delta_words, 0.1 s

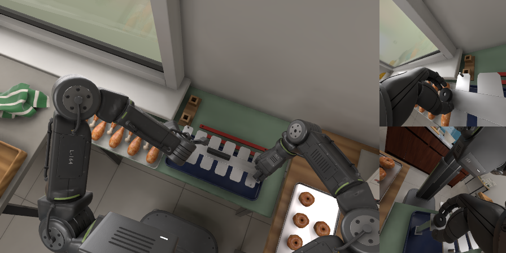R 227 913 189, -1 100 0, -80 -1 -61, 37, tips 12 14 104, 20 64 105, 6 64 105, -8 33 55, -18 33 50. L -65 911 309, 0 100 0, 38 0 -92, 36, tips 13 -15 105, 20 -63 105, 6 -64 105, -9 -34 55, -18 -33 49. Base. Camera 1839, -2 93 35, 100 2 0

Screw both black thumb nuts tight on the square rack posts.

R right 0 open 1t500499500i500500500r500500499l500500499 L left 1 down 2 close 1t500500500i500500500m500500500r500500499l500500500 B500500500
